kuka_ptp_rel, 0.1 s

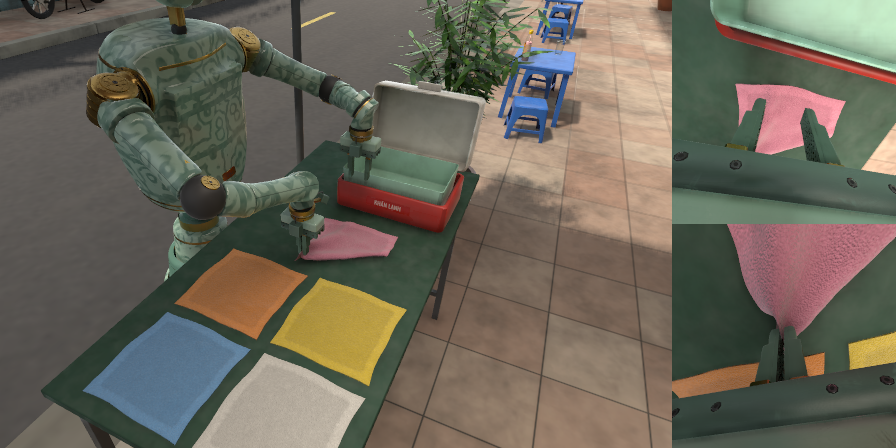R joints 71 17 -99 89 -140 88 -36, 416 -45 41, 0 1 -100, 100 -4 0, 4. L joints 60 38 -58 101 109 -128 8, 472 207 174, 0 0 -100, 100 0 0, 40. Torso joints 373. Base. Camera 912 -913 854, -34 74 -59, 90 43 2

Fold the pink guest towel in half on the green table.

R: GRIP(1.1)
L: PTP_REL {A1 -0.95, A2 -0.23, A3 -0.21, A4 0.54, A5 -1.19, A6 0.68, A7 0.17}
